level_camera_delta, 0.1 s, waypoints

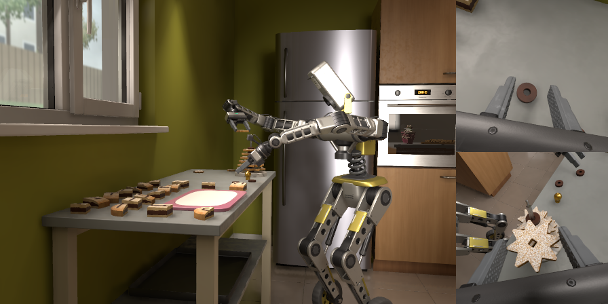R 77 4 2451, 35 65 -68, -88 0 -47, 73. L 55 187 2008, -75 64 16, 20 -1 98, 47. Base. Camera 1072, 0 5 100, 100 -1 0

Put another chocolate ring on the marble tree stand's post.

R501499500500501500498 L499500500499499500500 B501500500
